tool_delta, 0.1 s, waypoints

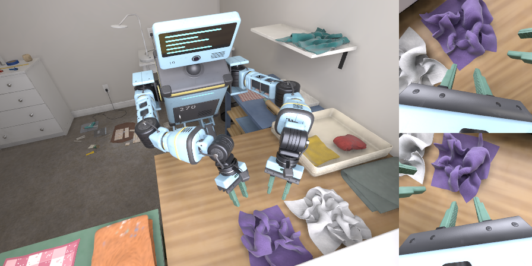R 92 632 403, 29 91 -29, -72 0 -70, 38. L 222 633 419, -17 94 -29, -84 1 53, 40. Base. Camera 1488, -5 63 78, 100 8 0

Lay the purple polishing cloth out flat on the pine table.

R502501513499499504497 L500497512 B500501500
